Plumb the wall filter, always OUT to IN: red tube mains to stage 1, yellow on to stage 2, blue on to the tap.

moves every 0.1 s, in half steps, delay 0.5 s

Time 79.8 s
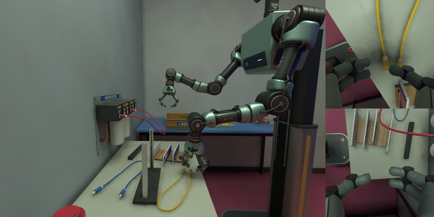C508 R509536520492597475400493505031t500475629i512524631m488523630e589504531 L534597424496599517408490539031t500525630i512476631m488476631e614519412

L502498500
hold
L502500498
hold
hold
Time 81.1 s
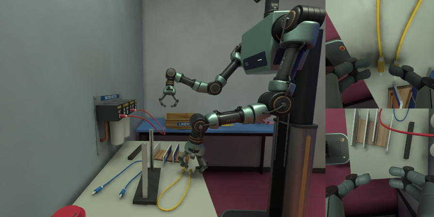C508 R509536520492597475400493505031t500475629i512524631m488523630e589504531 L533599425492598517406487532025t500521630i512479631m488479631e614519412

Lt500496500i500505500m500505500
Lt500496500i500504501m500505500
Lt500501500i500505501m500501500
Li500505500
L502496498t500496497i500502498m500504498
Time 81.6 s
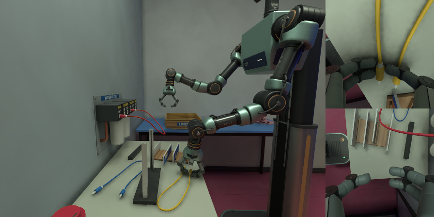C508 R509536520492597475400493505031t500475629i512524631m488523630e589504531 L532605427493598518405488530013t500517630i512487630m488487631e610518413

L502484491500498502500t500490494i500505496m500508496
L500466482498494502500t500485492i500508494m500512494
L498446462497490505500t500486492i500510494
L496430442495488507500
L495426427494490509500t500486492m500512494
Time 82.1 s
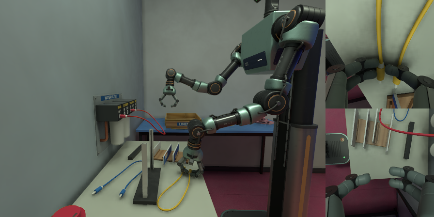C508 R509536520492597475400493505031t500475629i512524631m488523630e589504531 L532604426493598518405488530009t500517630i512491630m488489631e610518413

L496426421492494510500
L497424417492504512500m500513493
L499424414492514512500
L502428420492524512500
L505434427492530512500
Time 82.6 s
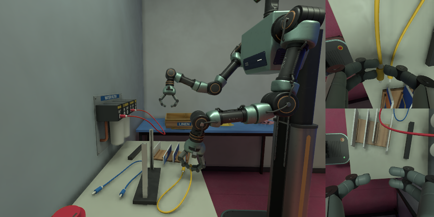C508 R509536520492597475400493505031t500475629i512524631m488523630e589504532 L530590415486598514404484522007t500514629i512491630m488489631e617520405

L507440435494534511500
L509446445496536509500
L509454455498536509500
L510458457498538509500
L511464463498538509500
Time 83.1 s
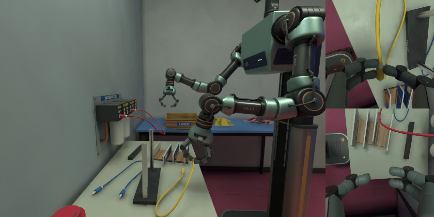C508 R509536520492597475400493505031t500475629i512524631m488523630e589504532 L530571393477597510411475538007t500514630i512491630m488489631e623516384

L510464467500536508500
L510466469499536506500
L510468471499538506500
L511468473501538506500
L511470475501538506500
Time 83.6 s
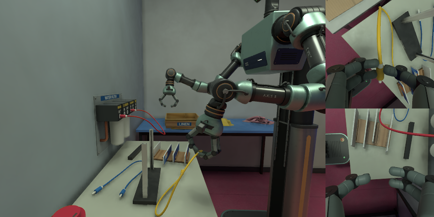C508 R509536520492597475400493505031t500475629i512524631m488523630e589504532 L532558379474595517434470569007t500514630i512491630m488489631e627506364

L512472479501538506500
L512472479501538506500
L510474480501536504500
L510474482501538504500
L511474483503538504500
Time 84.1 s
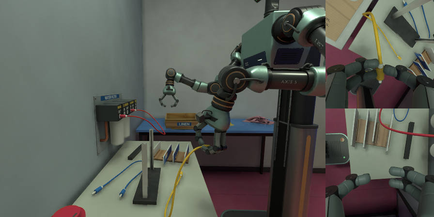C508 R509536520492597475400493505031t500475629i512524631m488523630e589504532 L534551373476594525460467585007t500514630i512491630m488489631e628494351

L513476485503536504500
L511476485503536504500
L512478487503534504500
L508482490500526502500
L507488494500518502500
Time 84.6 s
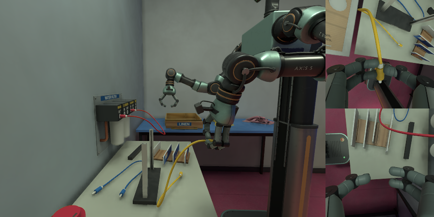C508 R509536520492597475400493505031t500475629i512524631m488523630e589504532 L537544367483592535497464593007t500514630i512491630m488489631e627485345

hold
L504496501500504500500
hold
hold
hold
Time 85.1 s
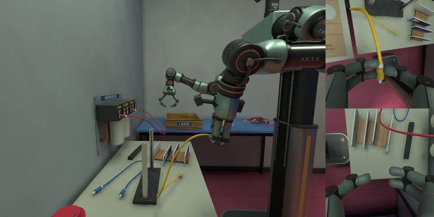C508 R509536520492597475400493505031t500475629i512524631m488523630e589504532 L539540364490591540520463591007t500514630i512491630m488489631e624483343

hold
L503496504
hold
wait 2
L503498504
L501496506 B500500501
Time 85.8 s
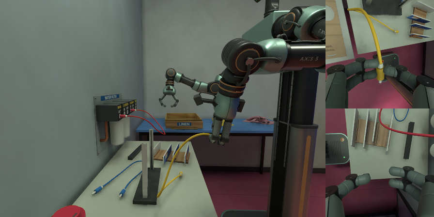C508 R509536520492597475400493505031t500475629i512524631m488523630e589504532 L539540364491591540521462590007t500514630i512491630m488489631e624483344

L498496509 B500501503
L494496511 B500501505
L493498516500502500500 B500502507
L491498518500504500500 B500502508
L488498523500504502500 B500503510
L487496525498506502500 B500503511
L485496528498506500500 B500503512
